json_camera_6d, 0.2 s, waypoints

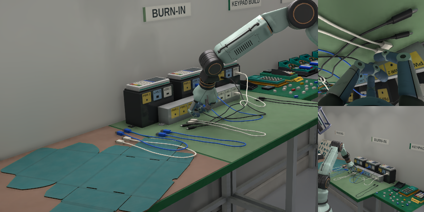R 167 36 1701, -8 76 65, -87 -38 33, 24, tips 0 28 101, 14 8 133, -14 8 133. Base. Camera 1338, -6 -96 -27
{"arm": {"position": [0.167, 0.036, 1.701], "rotation": [-0.494, 0.533, -0.687, -0.866, -0.375, 0.331], "gripper": 0.024, "thumb": [0.000, 0.028, 0.101], "index": [0.014, 0.008, 0.133], "middle": [-0.014, 0.008, 0.133]}, "base": [0.000, 0.000, 0.000]}

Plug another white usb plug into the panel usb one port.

{"arm": {"position": [0.168, 0.043, 1.701], "rotation": [-0.430, 0.641, -0.636, -0.901, -0.345, 0.262], "gripper": 0.024, "thumb": [0.000, 0.027, 0.099], "index": [0.014, 0.008, 0.133], "middle": [-0.014, 0.008, 0.133]}, "base": [0.000, 0.000, 0.000]}
